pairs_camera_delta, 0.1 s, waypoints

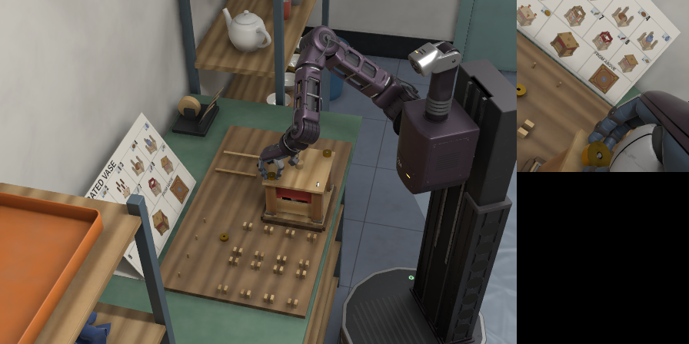R 38 9 1904, 4 75 67, -93 -21 29, 19, tips 12 23 104, 21 54 106, 5 56 105, -9 35 47, -18 35 43. Base. Camera 1468, -4 -74 -67

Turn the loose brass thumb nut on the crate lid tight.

position x=+0 y=+0 z=-1 rotation rx=+0.6 ry=+10.0 rz=+9.0 grip=-14 thumb thumb_x=+2 thumb_y=+9 thumb_z=-2 index index_x=-1 index_y=-5 index_z=-1 middle middle_x=+0 middle_y=-4 middle_z=-1 ring ring_x=+1 ring_y=-1 ring_z=+1 little little_x=+0 little_y=+0 little_z=+0 | base forward=+0 left=+0 turn_left=+0.0
